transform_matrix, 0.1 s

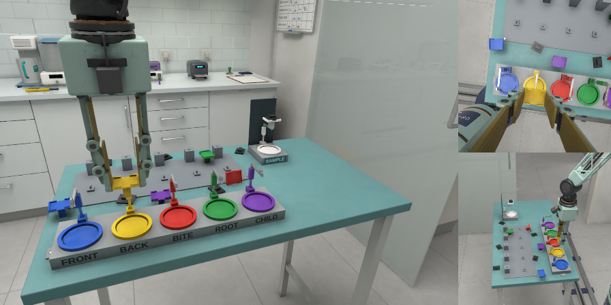R 358 -339 149, 5 0 -100, -1 -100 0, 47. Base. Camera -153 -353 411, 85 -33 -41, -35 -94 2
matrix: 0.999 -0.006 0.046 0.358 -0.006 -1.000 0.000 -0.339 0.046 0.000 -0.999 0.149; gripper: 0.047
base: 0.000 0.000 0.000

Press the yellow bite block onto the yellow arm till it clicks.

matrix: 0.999 -0.007 0.044 0.359 -0.007 -1.000 0.004 -0.339 0.044 -0.004 -0.999 0.141; gripper: 0.038
